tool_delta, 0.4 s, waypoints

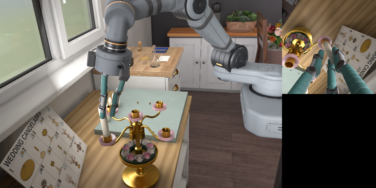R -134 383 692, -24 97 -2, -36 -11 -93, 25. Camera 746, -3 43 90, 100 7 0

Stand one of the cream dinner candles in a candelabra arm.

R499500500500500501515
